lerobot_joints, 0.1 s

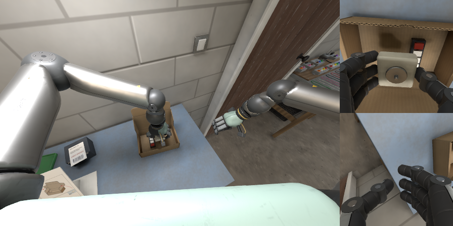R joints 97 76 -109 121 -62 9 44, 427 -288 160, 5 38 -92, -2 93 38, 7, tips 0 -13 145, 23 12 146, 0 12 146, -23 12 146. L joints 98 15 -112 116 -71 -10 111, 429 38 122, 13 2 -99, -20 98 -1, 52, tips 0 35 145, 23 -34 146, 0 -34 147, -23 -34 147. Torso joints 787. Base. Head -3 52. Camera 130 -7 706, 61 -3 -79, -5 -100 0
{"right_j1.pos": 97.4, "right_j2.pos": 76.3, "right_j3.pos": -108.7, "right_j4.pos": 121.0, "right_j5.pos": -61.5, "right_j6.pos": 9.4, "right_j7.pos": 44.0, "right_grip.pos": 6, "right_thumb_x.pos": 0.0, "right_thumb_y.pos": -13.2, "right_thumb_z.pos": 145.0, "right_index_x.pos": 23.0, "right_index_y.pos": 11.5, "right_index_z.pos": 146.4, "right_middle_x.pos": 0.0, "right_middle_y.pos": 11.6, "right_middle_z.pos": 146.5, "right_ring_x.pos": -23.0, "right_ring_y.pos": 12.0, "right_ring_z.pos": 146.4, "left_j1.pos": 97.7, "left_j2.pos": 14.6, "left_j3.pos": -112.3, "left_j4.pos": 116.0, "left_j5.pos": -70.6, "left_j6.pos": -9.5, "left_j7.pos": 111.3, "left_grip.pos": 41, "left_thumb_x.pos": 0.0, "left_thumb_y.pos": 35.3, "left_thumb_z.pos": 144.7, "left_index_x.pos": 23.0, "left_index_y.pos": -34.3, "left_index_z.pos": 146.1, "left_middle_x.pos": 0.0, "left_middle_y.pos": -34.0, "left_middle_z.pos": 146.6, "left_ring_x.pos": -23.0, "left_ring_y.pos": -33.7, "left_ring_z.pos": 146.7, "t1.pos": 786.6, "forward.pos": 0.0, "left.pos": 0.0, "turn_left.pos": 0.0, "pan.pos": -3.1, "tilt.pos": 51.9}

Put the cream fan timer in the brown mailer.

{"right_j1.pos": 97.5, "right_j2.pos": 76.2, "right_j3.pos": -108.7, "right_j4.pos": 121.2, "right_j5.pos": -61.7, "right_j6.pos": 9.5, "right_j7.pos": 44.2, "right_grip.pos": 6, "right_thumb_x.pos": 0.0, "right_thumb_y.pos": -13.6, "right_thumb_z.pos": 145.1, "right_index_x.pos": 23.0, "right_index_y.pos": 11.9, "right_index_z.pos": 146.5, "right_middle_x.pos": 0.0, "right_middle_y.pos": 11.9, "right_middle_z.pos": 146.6, "right_ring_x.pos": -23.0, "right_ring_y.pos": 11.6, "right_ring_z.pos": 146.6, "left_j1.pos": 96.7, "left_j2.pos": 11.1, "left_j3.pos": -112.8, "left_j4.pos": 107.4, "left_j5.pos": -70.1, "left_j6.pos": -7.6, "left_j7.pos": 107.2, "left_grip.pos": 29, "left_thumb_x.pos": 0.0, "left_thumb_y.pos": 25.7, "left_thumb_z.pos": 142.7, "left_index_x.pos": 23.0, "left_index_y.pos": -28.4, "left_index_z.pos": 145.3, "left_middle_x.pos": 0.0, "left_middle_y.pos": -28.3, "left_middle_z.pos": 145.7, "left_ring_x.pos": -23.0, "left_ring_y.pos": -28.1, "left_ring_z.pos": 145.9, "t1.pos": 785.9, "forward.pos": 0.1, "left.pos": 0.0, "turn_left.pos": 0.0, "pan.pos": -3.2, "tilt.pos": 51.8}
